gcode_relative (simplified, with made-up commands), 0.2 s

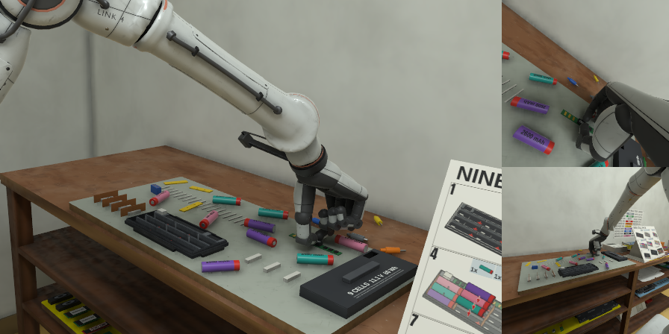R 707 -207 19, 0 1 -100, 100 -7 0, 0, tips 25 51 155, 26 77 157, 9 62 102, -14 57 91, -30 55 82. Base. Camera -110 -701 437, 74 61 -28, 64 -76 5

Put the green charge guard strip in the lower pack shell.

G91 G1 X0.0 Y-0.2 Z1.0
M100 (middle) 0.1 0.1 -2.9
M100 (ring) 0.0 0.0 -2.4
M100 (little) 0.3 0.7 -2.3
